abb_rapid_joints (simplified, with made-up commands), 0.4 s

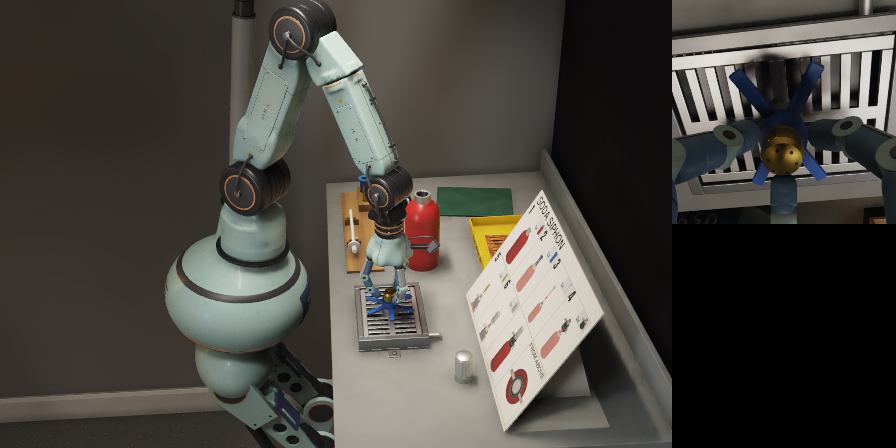R joints 31 9 139 8 27 87, 253 -161 80, 0 0 -100, -58 -82 0, 35, tips 0 -26 146, 22 13 147, -23 13 147. Torso joints 278. Base. Camera 169 -1586 1124, -1 85 -52, 100 -1 -5
MoveAbsJ [30.8,8.6,138.5,8.3,26.7,87.4], v10, fine, tool0;
g_MoveTo 35.3;
Set_thumb [0.0,-25.5,146.2];
Set_index [22.0,12.7,146.7];
Set_middle [-22.7,12.9,146.8];
Set_torso [278.0];
Set_base [0.0,0.0,0.0];

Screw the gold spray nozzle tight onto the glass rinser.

MoveAbsJ [30.9,8.6,138.4,8.7,26.9,36.4], v10, fine, tool0;
g_MoveTo 35.6;
Set_thumb [0.0,-25.6,146.2];
Set_index [21.8,12.7,146.8];
Set_middle [-22.7,13.0,146.7];
Set_base [0.1,-0.1,0.0];
